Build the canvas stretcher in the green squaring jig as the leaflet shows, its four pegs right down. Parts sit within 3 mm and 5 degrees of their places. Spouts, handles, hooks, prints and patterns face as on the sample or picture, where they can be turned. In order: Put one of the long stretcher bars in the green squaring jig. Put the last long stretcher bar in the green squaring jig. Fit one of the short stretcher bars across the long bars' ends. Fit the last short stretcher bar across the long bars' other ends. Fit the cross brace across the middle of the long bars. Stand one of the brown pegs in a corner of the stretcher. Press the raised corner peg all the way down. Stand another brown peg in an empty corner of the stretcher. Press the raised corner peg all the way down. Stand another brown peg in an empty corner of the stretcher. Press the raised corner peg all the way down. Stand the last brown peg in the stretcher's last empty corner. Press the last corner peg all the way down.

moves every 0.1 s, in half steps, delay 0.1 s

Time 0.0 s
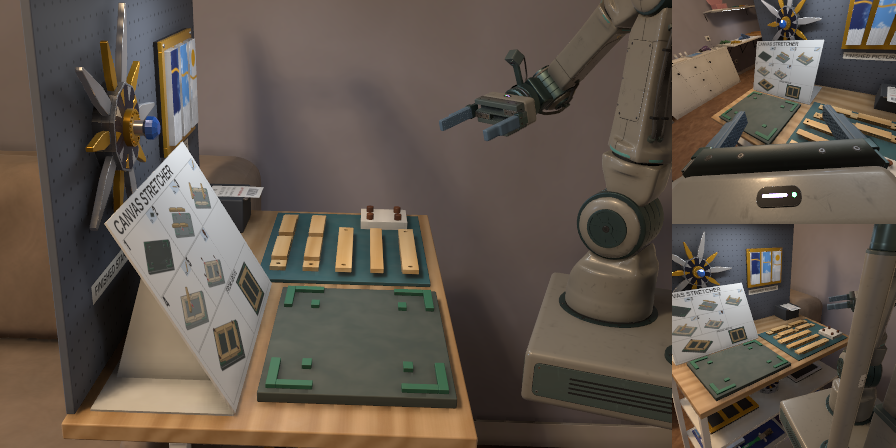C519 R557575602420525446445504584110e627509565

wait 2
R498506501506496499500
R496514502513492499500
R495522502521486498500
R493530503530480498500
R492540506538474497500
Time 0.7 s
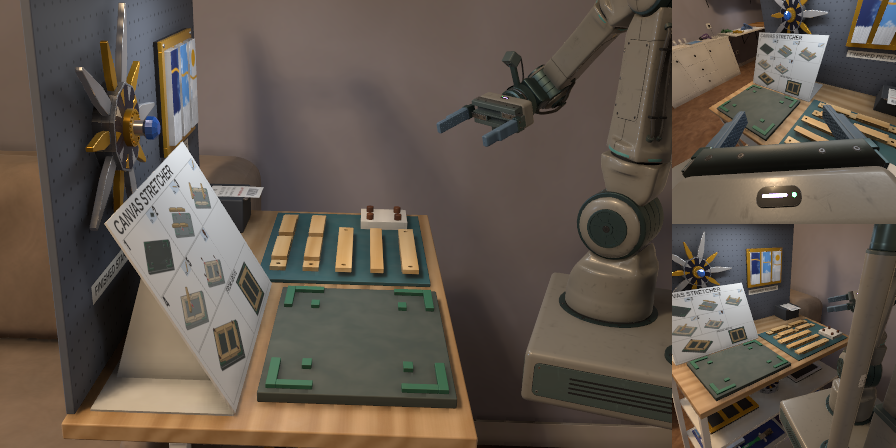C519 R556578602423531444441497581110e625509567

R490548511545468498500
R491554515551458497500
R491558519556450499500
R490560526560442502500
R489562531563432503500
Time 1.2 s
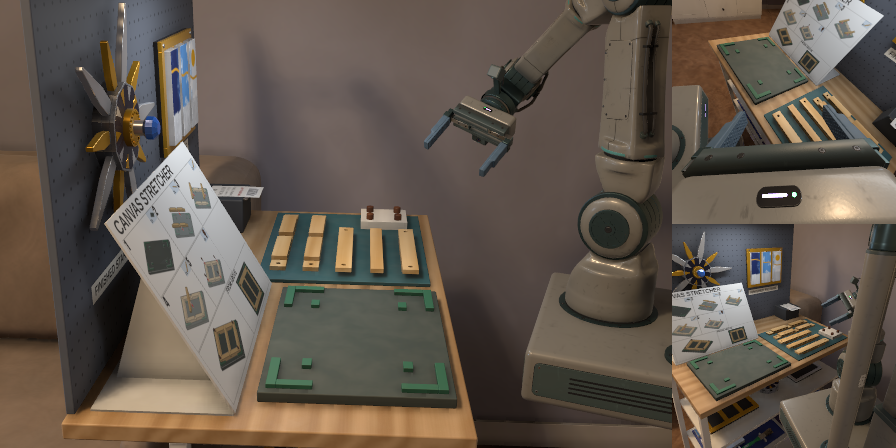C519 R554591605443557440418469548110e616509573

R486564539563422503500
R482562545561412504500
R477558552560406507500e434514518
R470552557557398506500e430516511
R461546561554392505500e430520509
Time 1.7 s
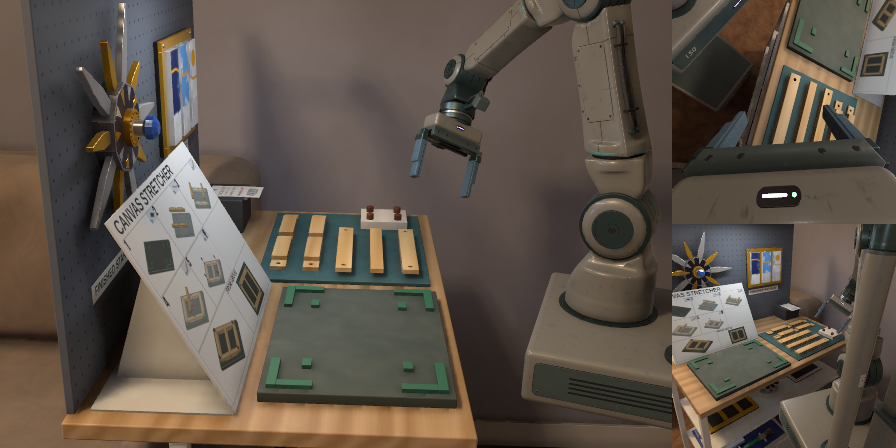C519 R549608616480586453418459460110e601512579

R449540564549388503500e432522508
R439534561543386499500e433526505
R429528557538386497500e435528500
R419522555534386494500e437528495
R413516547533390490500e440528491
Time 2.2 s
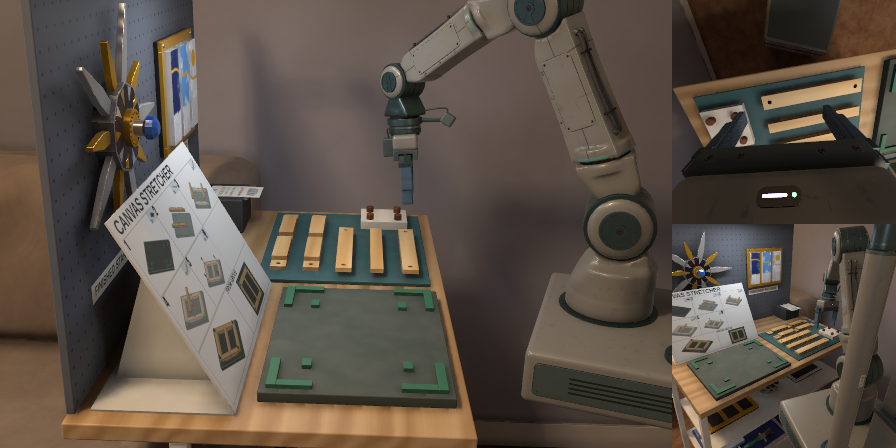C519 R534618631509599491500491400110e582519580

R409512537530396489500e444526487
R407508527525402487500e449526487
R408506518522410486500e452526486
R413506512522420486500e459526485
R422504506520430485500e466522487
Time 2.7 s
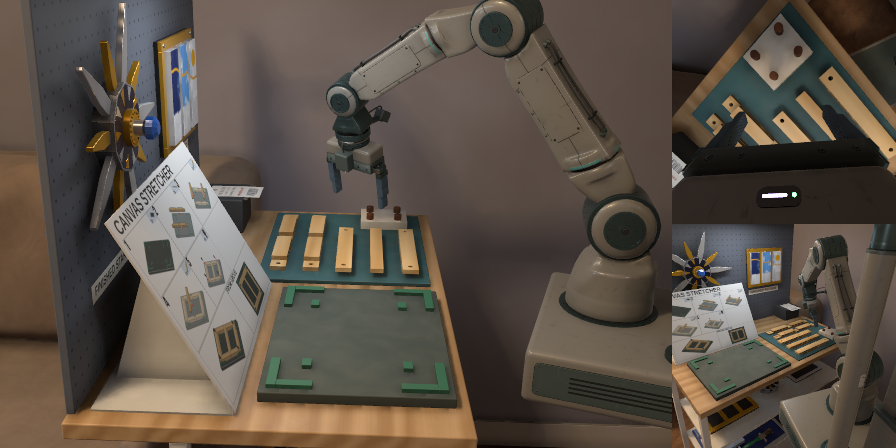C519 R510621640511596528582507443110e567526577

R431500502516440487500e472520486
R443502499513452490500
R456502495510464493500
R472500497507476495500
R486500497503488497500
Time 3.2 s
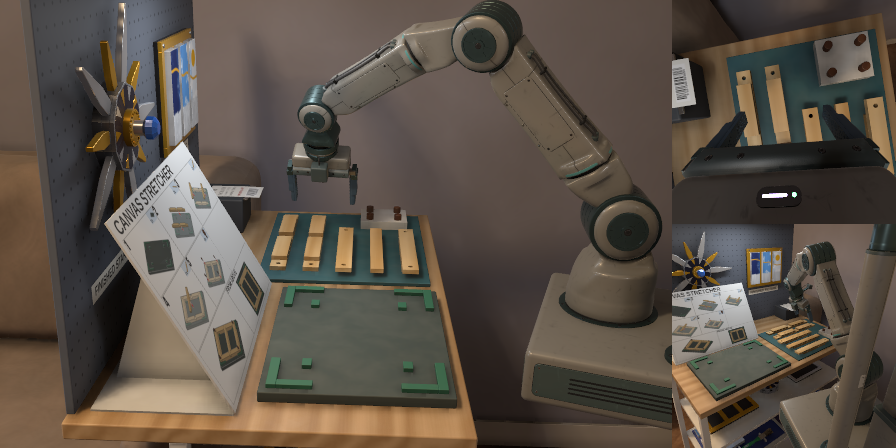C519 R492622640502589545600502492110e560531574

hold
hold
hold
R498512501500500500460
R497526499500500500460
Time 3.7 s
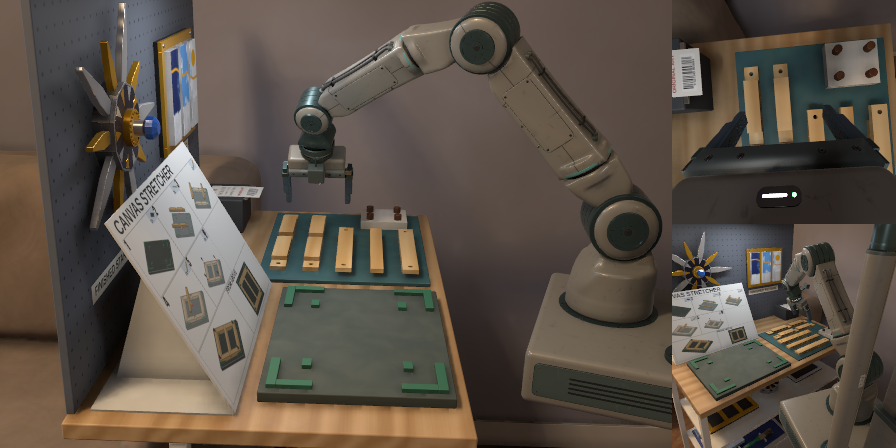C519 R491622639501589546600500497110e559532574

R496544500500500500460
R495554498500498500478
R497554497
R497544499
R500534500
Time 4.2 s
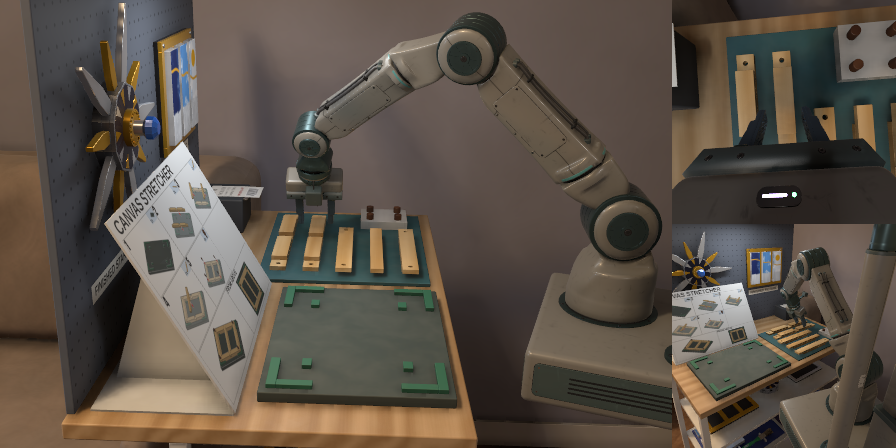C519 R489634639501589546600500498050e555536575

R500526500
R500514500
R500506500
hold
hold
